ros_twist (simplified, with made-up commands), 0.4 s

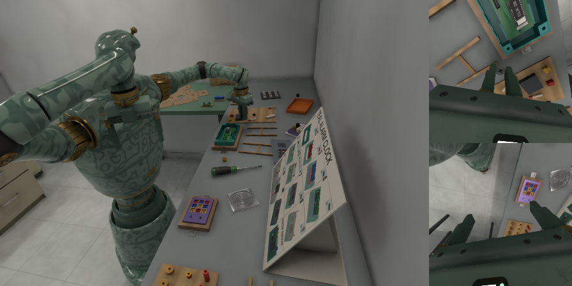R 347 -182 1081, -1 0 -100, 82 57 -1, 110. L 441 425 874, 1 2 -100, -84 55 1, 18. Base. Camera 820 -619 1404, -41 75 -51, 91 41 -12

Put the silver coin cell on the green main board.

right_twist: {linear: {x: 0.000, y: 0.000, z: 0.000}, angular: {x: 0.00, y: 0.00, z: 0.00}}
right_gripper: {position: 0.110}
left_twist: {linear: {x: -0.093, y: -0.219, z: -0.008}, angular: {x: 0.00, y: -0.01, z: 0.03}}
left_gripper: {position: 0.014}
cmd_vel: {linear: {x: 0.000, y: 0.000}, angular: {z: 0.000}}
